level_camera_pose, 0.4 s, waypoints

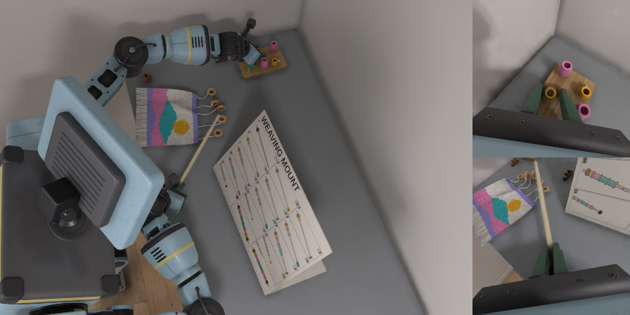R -125 1393 573, 33 70 64, 89 -1 -46, 9. L 123 1410 1083, 52 73 45, 64 2 -77, 33. Base. Camera 1440, 3 90 43, 100 -3 0
R469848393533570564589499454009 L531852521552573545564502423033 B500500500

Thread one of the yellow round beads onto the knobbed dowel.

R469848393533570564589499454000 L531852521552573545564502423001
